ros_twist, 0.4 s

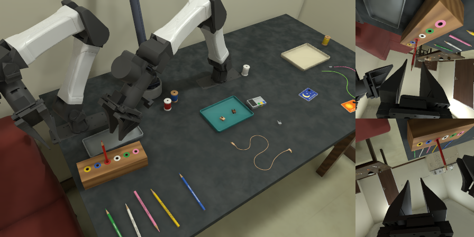R 228 -382 912, 85 24 -47, -19 97 15, 28. L 263 -215 896, 25 -72 -64, 94 34 -2, 36. Camera 771 -318 1507, -58 34 -74, 48 88 3

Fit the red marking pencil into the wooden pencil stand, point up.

right_twist: {linear: {x: 0.000, y: 0.000, z: 0.000}, angular: {x: 0.00, y: 0.00, z: 0.00}}
right_gripper: {position: 0.028}
left_twist: {linear: {x: -0.001, y: 0.002, z: -0.003}, angular: {x: 0.01, y: 0.00, z: 0.00}}
left_gripper: {position: 0.036}
